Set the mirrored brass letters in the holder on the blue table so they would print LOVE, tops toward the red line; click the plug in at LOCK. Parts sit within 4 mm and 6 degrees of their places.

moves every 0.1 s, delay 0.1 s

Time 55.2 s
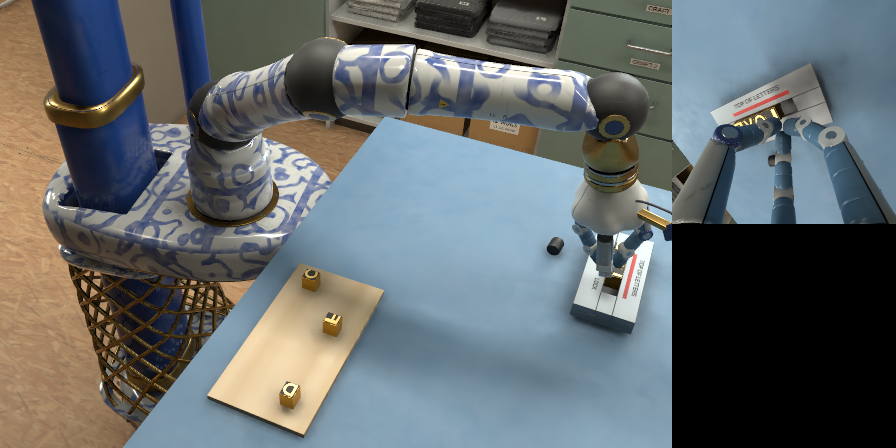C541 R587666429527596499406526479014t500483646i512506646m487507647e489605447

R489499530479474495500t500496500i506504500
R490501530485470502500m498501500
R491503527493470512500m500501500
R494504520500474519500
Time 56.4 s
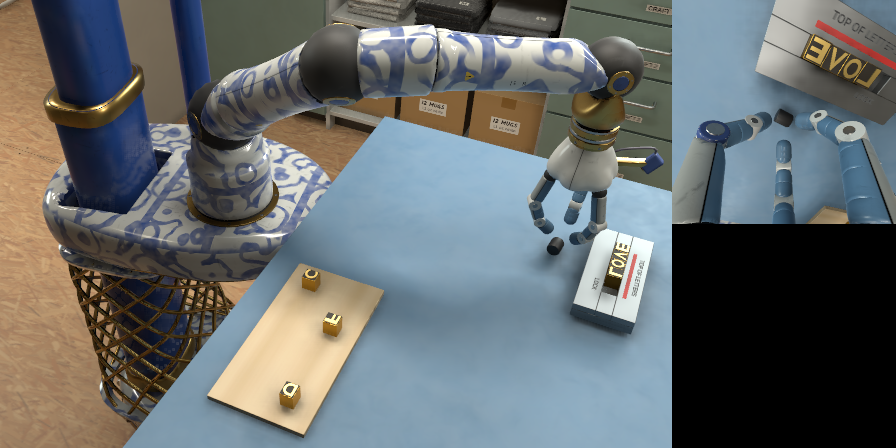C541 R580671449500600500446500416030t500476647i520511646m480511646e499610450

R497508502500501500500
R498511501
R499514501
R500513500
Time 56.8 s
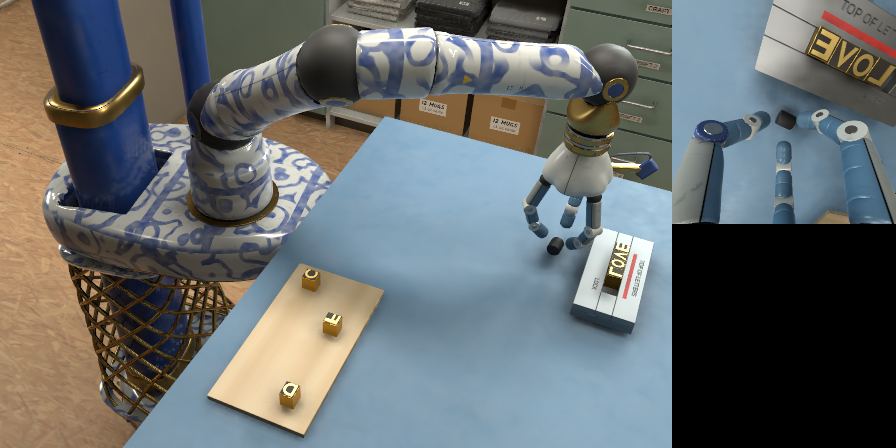C541 R579676449500600500445500416034t500475647i521512646m478512646e498610449

R500510500
R500507500
R500504500
R500502500
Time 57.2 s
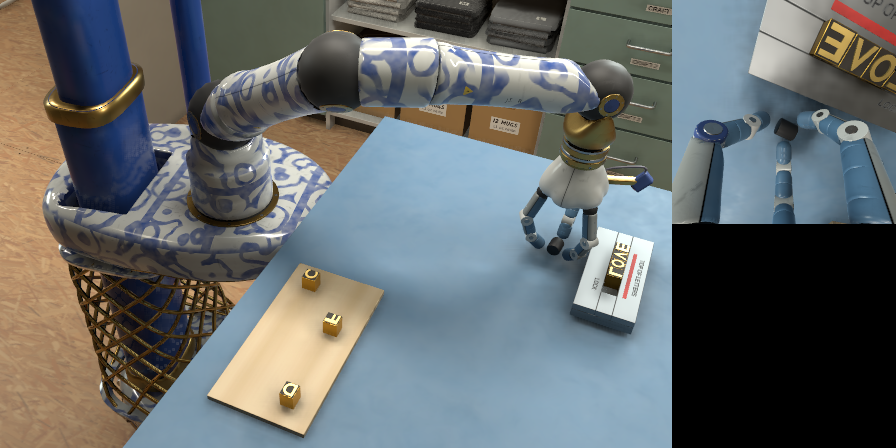C541 R579680449500600500445500416034t500475647i522512646m478512646e499611448

hold
hold
Rt500505500i496498500m504498500
hold
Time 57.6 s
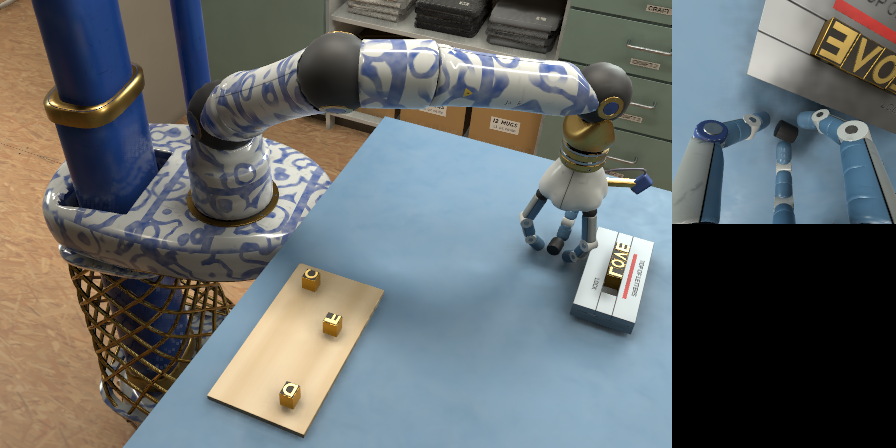C541 R579680449500600500445500416034t500475647i522512646m478512646e499611448

Rt500505500m504498500
Rt500505500i496498500m504498500
Rt500505500i496498500m504498500
Rt500505500i496498500m504498500
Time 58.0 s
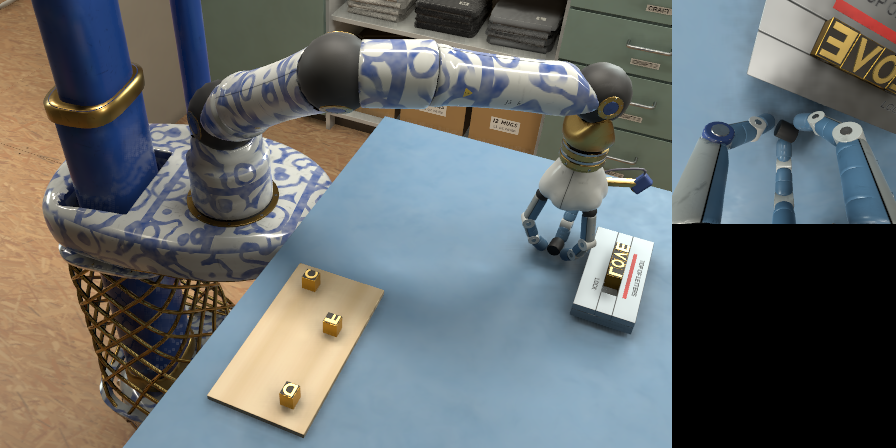C541 R579680449500600500445500416023t500481647i517510646m483510647e499611448

Rt500505500i501500500m501500500
Rt500505500i501501500m500501500
Rt500502499i496498499m504498499
Rt500504497i491495496m508495496
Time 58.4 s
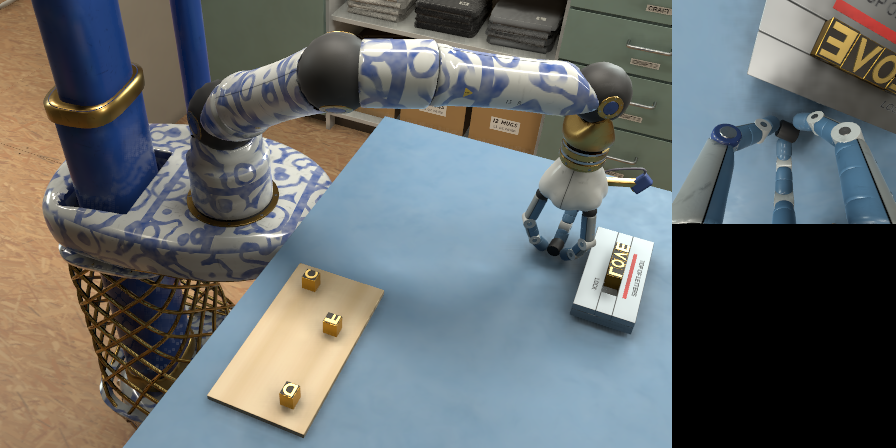C541 R579680449500600500445500416020t500487647i518510647m483510647e499611448

Rt500506496i487493494m512493494
Rt500507496m512494494
R500498500i489495495
R500494500
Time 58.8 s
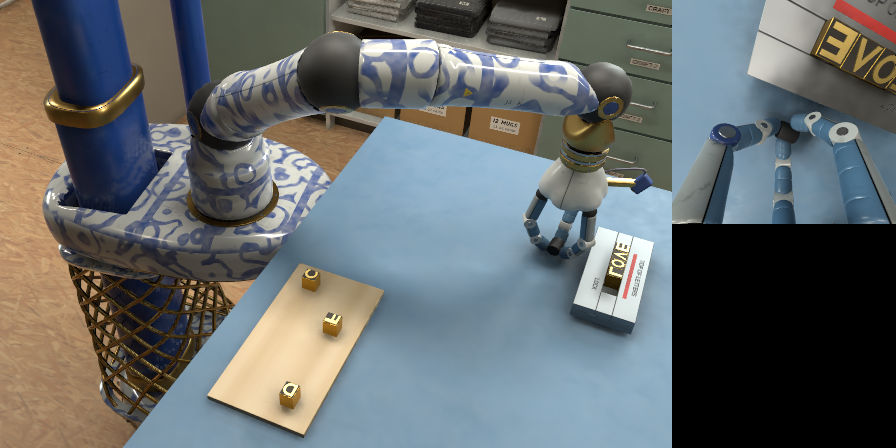C541 R579680449500600500445500416016t500487645i515508646m485508646e499611448

R500490501
R500486501
R500485500
R500487499
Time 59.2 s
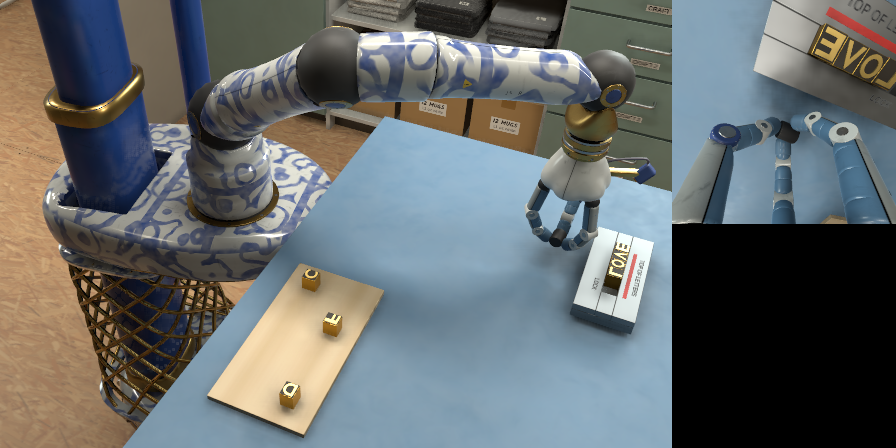C541 R579674450500600500445500416015t500488645i515508646m485508646e498610449

R500491500
hold
hold
hold
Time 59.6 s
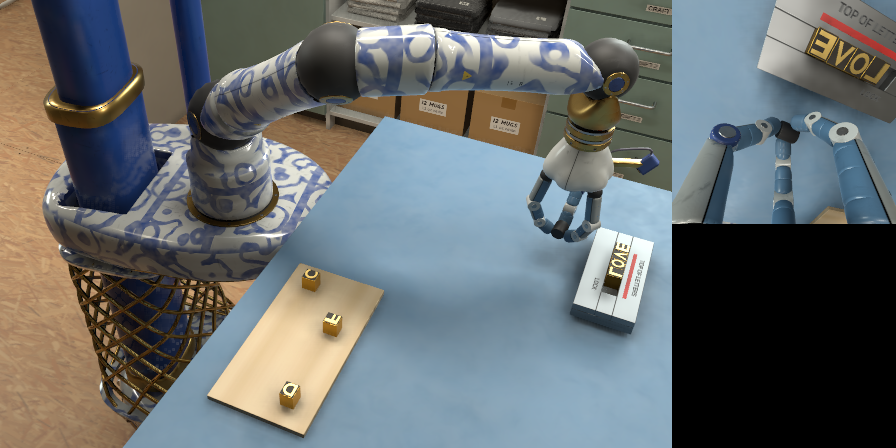C541 R579672450500600500445500416015t500488645i515508646m485508646e498609450

R499492499505505493500
R497485499511510486500
R495485500515512480500
R496489501518514476500
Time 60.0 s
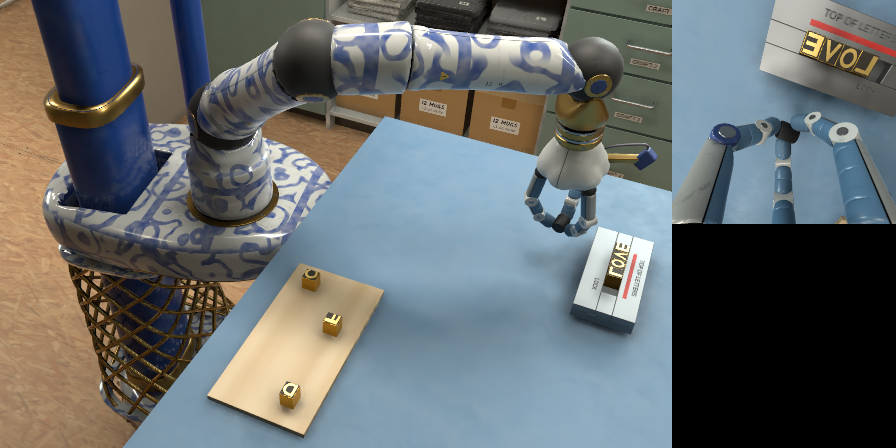C541 R579668450514599510439516423015t500488645i515508646m485508646e492607447

R495494501520516474500
R494499501521517473500t500505498i489494495
R495500501521517473500
R495500502519515474500
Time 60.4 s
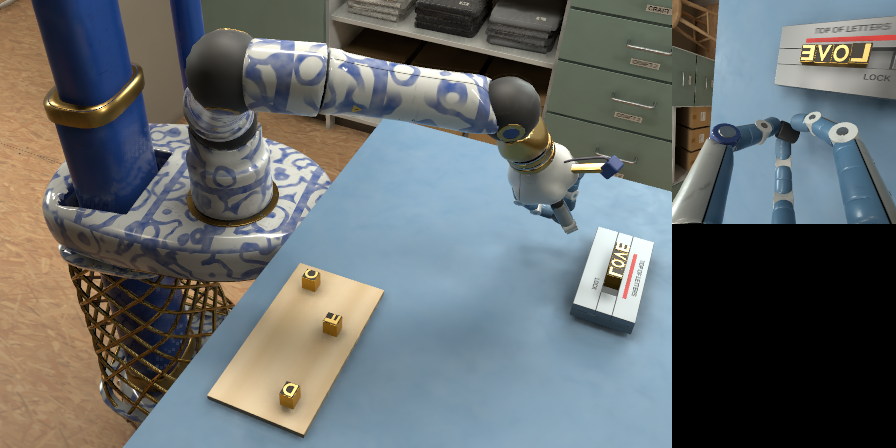C541 R578666451558576528439564453015t500487646i516508646m485508646e462607435

R496501502517513478500
R497502502514511482500
R498511501508506489500
R499520501
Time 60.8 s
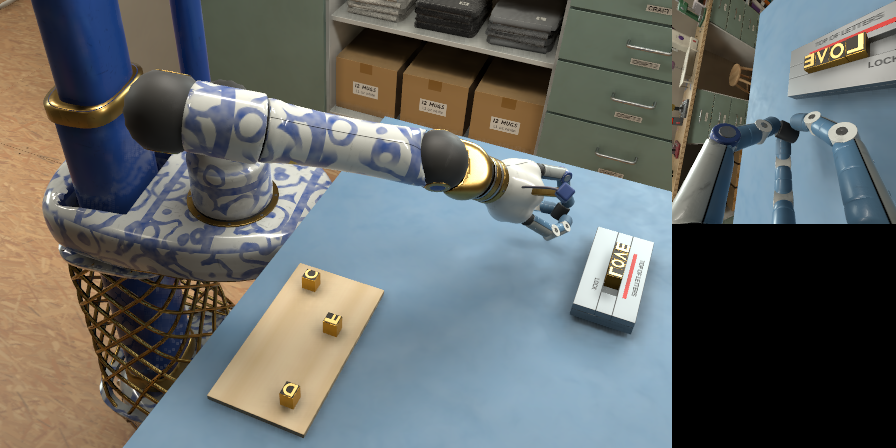C541 R577667452579554530452584475015t500487646i516507646m485508646e450613430

R500524501
R500522501
R499514500
R499507500
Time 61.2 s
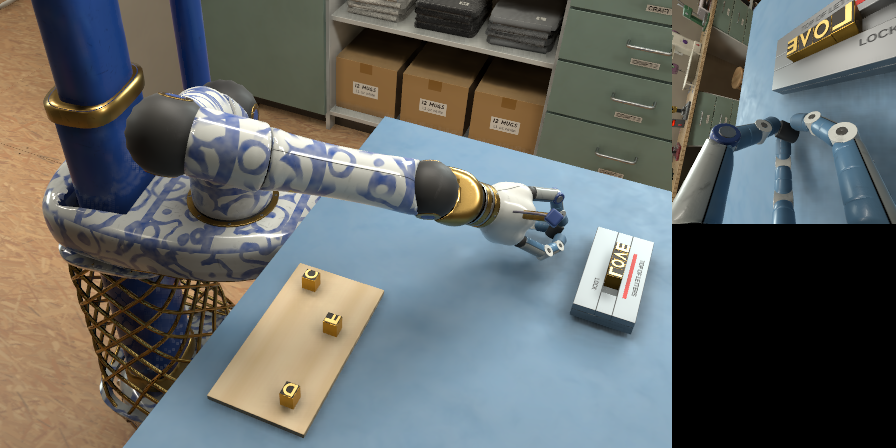C541 R577676452580552530453585476015t500487646i516507646m485508646e450619426

hold
hold
hold
R501503500t500504498i490495495m509496496
R501507500i491496495
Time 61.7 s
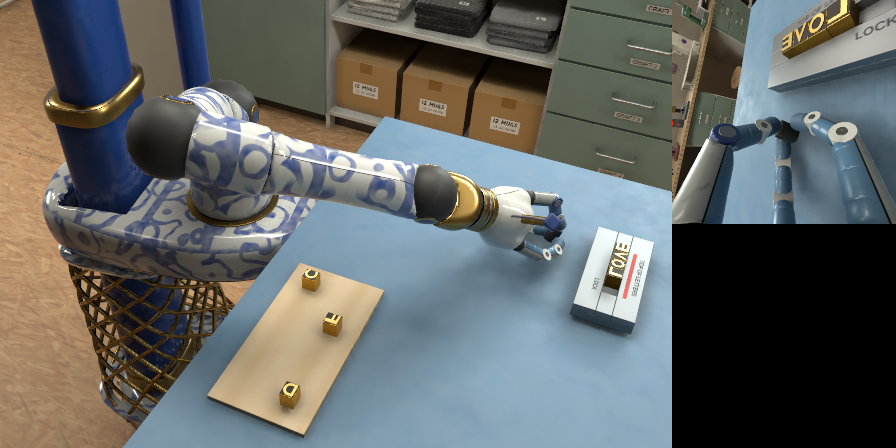C541 R577677452580552530453585476015t500487646i516507646m485508646e450620426

R501507500t500503499i491496496m508497497
R500504500i492496496m507497497
Rt500503499i492497497
R500502500t500503499i494498498m505499498
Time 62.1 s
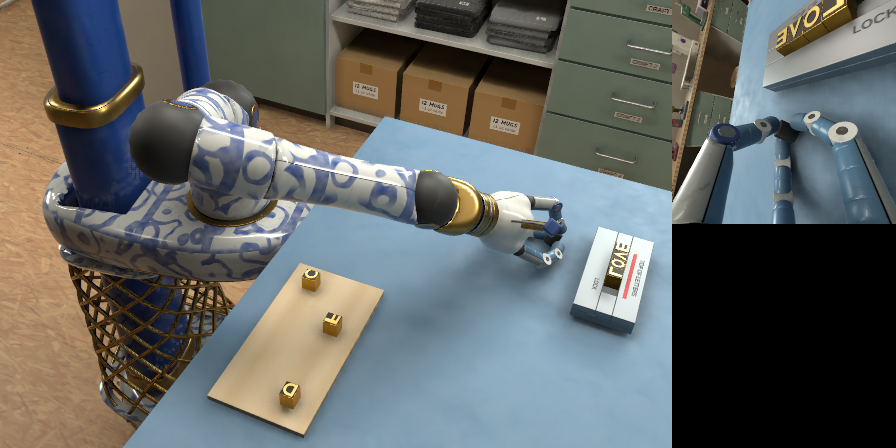C541 R577680452580552530453585476016t500486646i516507646m485507646e451621425

Rt500501499i498500499m502500499
R500502500t500500499i500501500m500501500
Rt500499500i501501500m499501500
Rt500499500i502502500m498502500
